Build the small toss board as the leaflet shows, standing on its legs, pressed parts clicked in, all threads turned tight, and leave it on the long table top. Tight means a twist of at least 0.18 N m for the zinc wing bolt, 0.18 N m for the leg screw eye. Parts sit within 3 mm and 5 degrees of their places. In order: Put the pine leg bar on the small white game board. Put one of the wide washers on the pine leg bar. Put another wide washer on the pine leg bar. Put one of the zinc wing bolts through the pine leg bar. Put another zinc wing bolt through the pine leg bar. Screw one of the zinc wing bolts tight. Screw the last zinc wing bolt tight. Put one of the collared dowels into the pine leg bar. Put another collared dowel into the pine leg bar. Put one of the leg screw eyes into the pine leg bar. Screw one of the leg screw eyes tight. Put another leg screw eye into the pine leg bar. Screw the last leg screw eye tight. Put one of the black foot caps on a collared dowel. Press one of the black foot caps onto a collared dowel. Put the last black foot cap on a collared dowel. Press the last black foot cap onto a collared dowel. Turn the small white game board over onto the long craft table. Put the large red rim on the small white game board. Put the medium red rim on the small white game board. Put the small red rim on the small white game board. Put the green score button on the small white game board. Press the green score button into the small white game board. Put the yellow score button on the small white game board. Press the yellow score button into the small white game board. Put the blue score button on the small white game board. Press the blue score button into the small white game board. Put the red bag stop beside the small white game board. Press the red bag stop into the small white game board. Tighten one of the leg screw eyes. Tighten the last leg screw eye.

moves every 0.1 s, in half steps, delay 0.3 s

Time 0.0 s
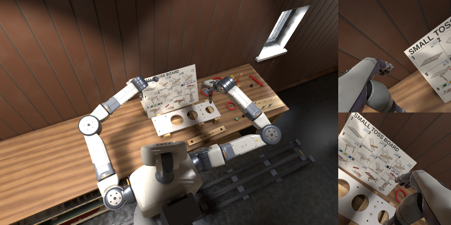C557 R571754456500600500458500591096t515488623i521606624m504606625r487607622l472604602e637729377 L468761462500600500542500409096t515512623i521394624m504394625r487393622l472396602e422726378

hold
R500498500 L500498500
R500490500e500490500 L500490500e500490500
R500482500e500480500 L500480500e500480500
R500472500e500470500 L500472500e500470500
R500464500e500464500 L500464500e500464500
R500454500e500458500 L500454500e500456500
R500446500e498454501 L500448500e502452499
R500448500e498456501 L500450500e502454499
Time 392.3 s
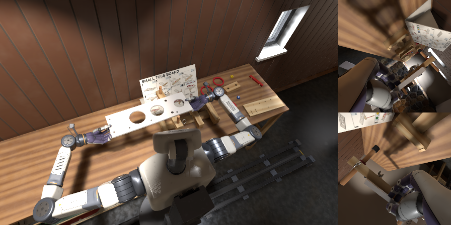C557 R541761446422449464454586479008t516534624i522557625m504558625r488553621l472554609e635773398 L436761398581455538459410481007t515465624i521443626m504443625r488447621l472447610e388758291

B500503500
B500504500
B500504500
B500504500
B500504500
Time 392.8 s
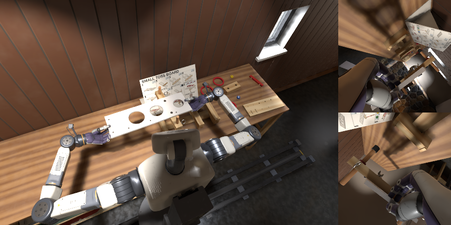C557 R540761446422449464454586479008t516534624i522557625m504558625r488553621l472554609e634773398 L435761397581455538459410481007t515465624i521443626m504443625r488447621l472447610e387758290

B500504500
B500504500
Lt501477491m500503499r500503498 B500504500
B500505500
B500505500
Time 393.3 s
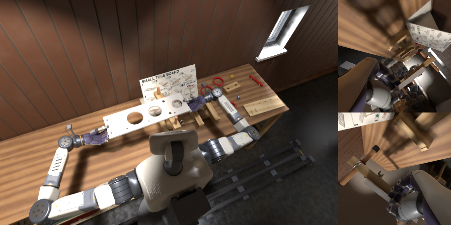C557 R538761445422449464454586479008t516534624i522557625m504558625r488553621l472554609e632773397 L433761396581455538459410481007t515465624i521443626m504443625r488447621l472447610e385758289

B500505500
Lr500501499 B500505500
B500506500
B500506500
B500505500
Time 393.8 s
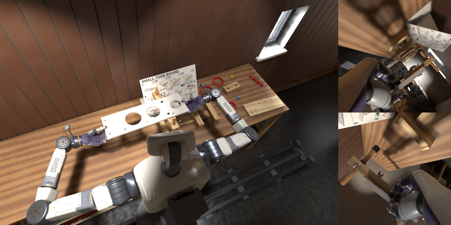C557 R535761444422449464454586479008t516534624i522557625m504558625r488553621l472554609e630773396 L431761395581455538459410481007t515465624i521443626m504443625r488448620l472447610e383758288

B500505500
B499505500
B499505500
B501505500
B501506500
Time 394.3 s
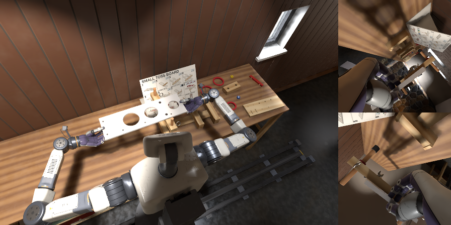C557 R533761442422449464454586479008t516534624i522557625m504558625r488553621l472554609e627773394 L428761394581455538459410481007t515465624i521443626m504443625r488447620l472447610e380758287

Lr500501500 B499505500
B499505500
B500505500
B500505500
B500504500
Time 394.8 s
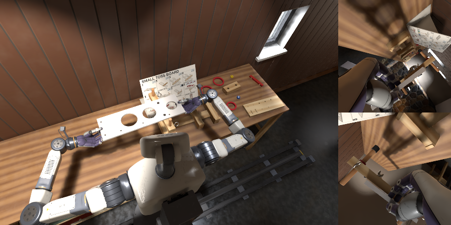C557 R530761441422449464454586479008t516534624i522557625m504558625r488553621l472554609e624773393 L425761393581455538459410482007t515465624i521443626m504443625r488447620l472447610e377758286

B500504500
Ri498488495m500491496 B500504500
B500503500
B500503500
B500503500
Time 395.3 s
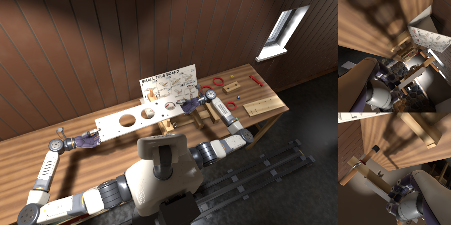C557 R528761440422449464454586479008t516534624i522557625m504558625r488553621l472554609e622773392 L423761392581455538459410481007t515465624i521443626m504443625r488447620l472447610e375758285

B500503500
hold
B500502500
hold
B500501500
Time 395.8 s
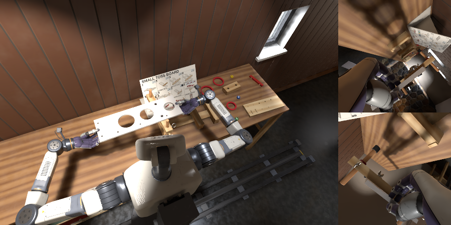C557 R526761439422449464454586479008t515534624i521557625m504557625r488553621l472554609e620773391 L422761391581455538459410482007t515465624i521443626m504443625r488447620l472447610e373758284

hold
B500501500
hold
B500501500
B500503500
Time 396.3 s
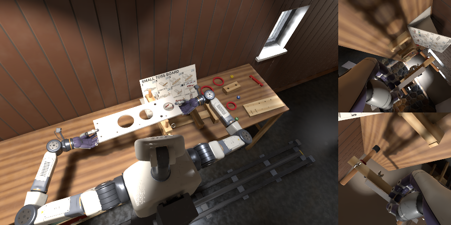C557 R526761439422449464454586479008t515534624i521557625m504557625r488553621l472554609e620773391 L421761391581455538459410481007t515465624i521443626m504443625r488447620l472447610e373758284

B500505500
B500506500
B500507500
B500508500
B500509500
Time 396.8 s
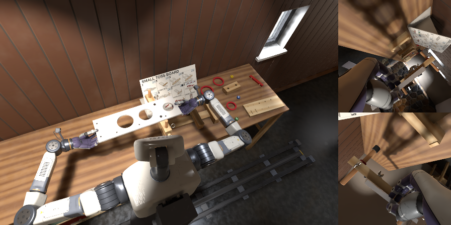C557 R525761439422449464454586479008t515534624i521557625m504557625r488553621l472554609e619773390 L420761390581456538460410482007t515465624i521443626m504443625r488447620l472447610e372758283

B500510500
B500510500
B500510500
B500510500
Lt500477491m500504498r500499500 B500509500
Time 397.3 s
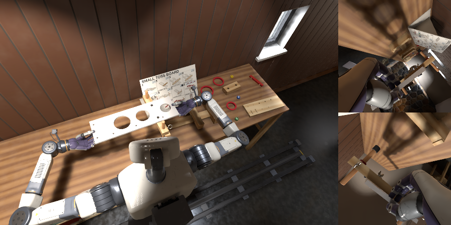C557 R520761437422449464454586479008t515534624i521557625m504557625r488553621l472554609e615773389 L416761388581455538459410482007t515465624i521443626m504443625r488447620l472447610e367758281

B500508500
B500507500
B500506500
Lt498477491i499515494 B500504500
hold
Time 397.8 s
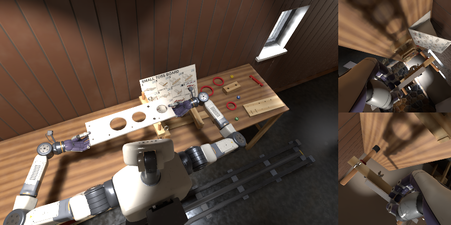C557 R516761434422449464454586479008t515534624i521557625m504557625r488553621l472554609e610773386 L411761386581455538459411481007t515465624i521443626m504443625r488447620l472447610e363758279

B500501500
hold
hold
B500501500
Rt500525490i500487495m501492496r501497499
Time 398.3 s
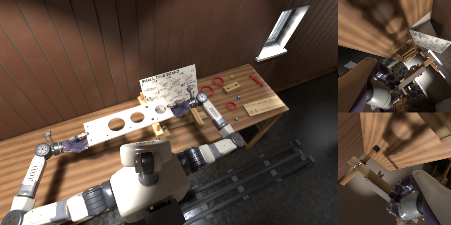C557 R514761434422449464454586479008t515534624i521557625m504557625r488553621l472554609e608773386 L409761385581455538459410482007t515465624i521443626m504443625r487446620l472447610e361758278

B500502500
B500502500
B500503500
B500503500
B500503500
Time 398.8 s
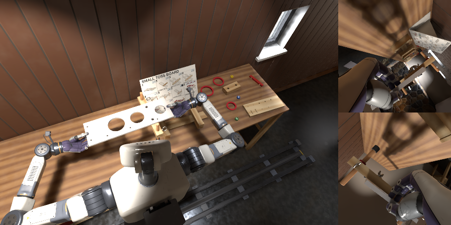C557 R513761433422449464454586479008t515534624i522557625m504558625r488553621l472554609e608773385 L409761385581455538459410482007t515465624i521443626m504443625r487446620l472447610e360758278

B500503500
B500503500
B500504500
B500504500
B500504500
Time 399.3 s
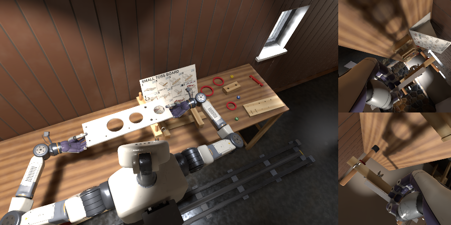C557 R512761433422449464454586479008t515534624i522557625m504558625r488553621l472554609e606773385 L407761384581455538459410482007t515465624i521443626m504443625r487446620l472447610e359758278

B500504500
Lt500477491 B500505500
B500505500
B500505500
B500505500
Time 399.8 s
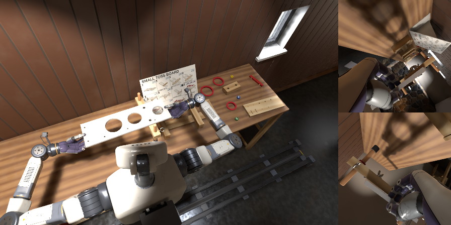C557 R510761432422449464454586479008t515534624i522557625m504558625r488553621l472554609e604773384 L405761383581455538459410482007t515465624i521443626m504443625r487446620l472447610e357758277

B500505500
B500505500
B500505500
B500506500
B500506500
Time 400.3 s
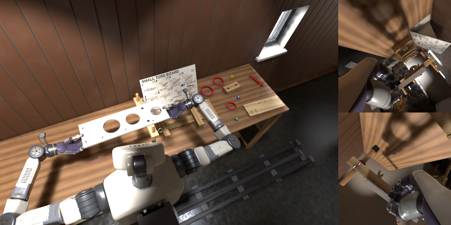C557 R507761431422449464454586479008t515534624i522557625m504558625r488553621l472554609e601773383 L403761382581455538459410482007t515465624i521443626m504443625r487446620l472447610e354758276

B499506500
B499505500
B501505500
B501505500
B499505500
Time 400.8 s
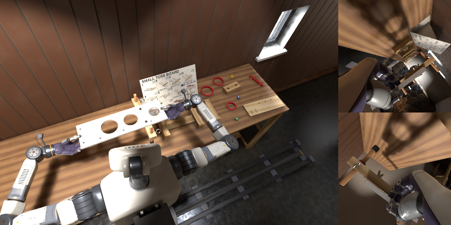C557 R505761429422449464454586479008t515534624i522557625m504558625r488553621l472554609e599773381 L400761381581455538459410482007t515465624i521443626m504443625r487446620l472447610e352758274

B499505500
B500505500
B500504500
B500504500
B500504500
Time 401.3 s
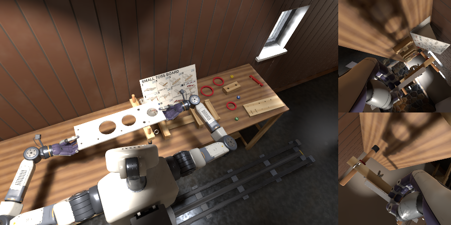C557 R502761428422449464454586479008t515534624i522557625m504558625r488553621l472554609e596773380 L398761380581455538459410482007t515465624i521443626m504443625r487446620l472447610e349758273

B500504500
B500504500
Rt501525490i498488495m500491496r500498499 B500503500
B500503500
B500503500
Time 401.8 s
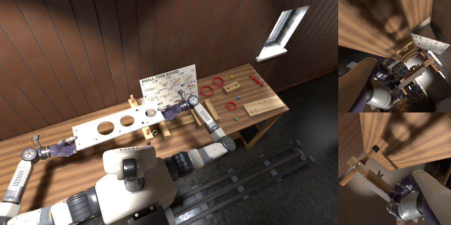C557 R500761427422449464454586479008t515534624i522557625m504558625r488553621l472554609e594773379 L395761379581455538459410482007t515465624i521443626m504443625r487446620l472447610e347758272

hold
B500502500
hold
B500501500
B500501500
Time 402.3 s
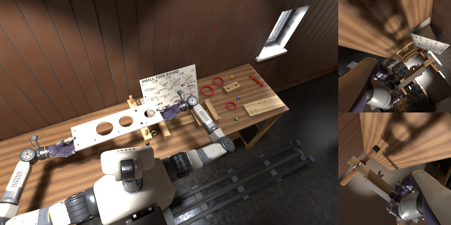C557 R499761426422449464454586479008t515534624i520557625m503558625r488553621l472554609e593773379 L394761378581455538459410482007t515465624i521443626m504443625r487446620l472447610e346758271

hold
hold
B500501500
B500502500
B500504500
